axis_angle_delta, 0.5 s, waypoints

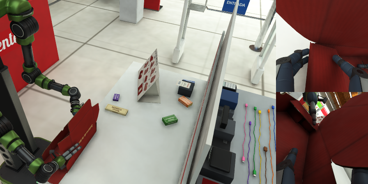R 559 -85 76, 27 96 -1, 51 -14 85, 126, tips 0 -75 146, 12 73 147, -12 74 147. L 528 121 79, 79 -19 -59, -11 -98 17, 59, tips 0 37 145, 12 -39 146, -12 -39 146. Base. Camera 1170 -736 1261, -26 72 -65, 92 38 6

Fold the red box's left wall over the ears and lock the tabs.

right position: -0.1 -0.1 -0.9; rotation: -0.85 -0.49 -0.19 1.9; thumb: 0.0 -2.4 -1.5; index: 0.0 0.1 0.0; middle: 0.0 -0.1 0.0
left position: -0.1 -1.1 -0.9; rotation: 0.79 0.48 -0.38 1.2; gripper: 4.4; thumb: 0.0 -1.0 -0.1; index: 0.0 1.0 -0.1; middle: 0.0 1.0 -0.1
base: 0.0 0.0 0.0
